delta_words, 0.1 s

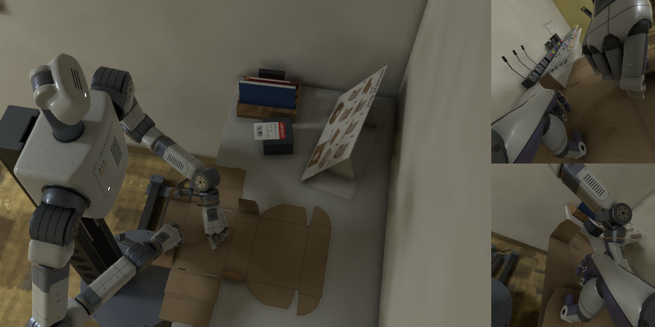R -299 1772 788, 12 98 17, 55 -21 81, 25, tips 17 19 106, 17 75 107, 6 43 75, -10 40 66, -21 39 60. L -159 1788 796, 4 98 -20, -18 20 96, 24, tips 18 -19 106, 16 -74 107, 6 -43 74, -10 -40 66, -21 -39 60. Camera 1793, -2 85 52, 100 3 0

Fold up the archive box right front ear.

R left 5 up 24 near 26 tipaway 3 tipright 2 close 1t500500500i500500501m500500500r500500500l500500500 L left 4 down 6 away 1 tipaway 0 open 3t503503500i500500500m500500500r500500500l500500500
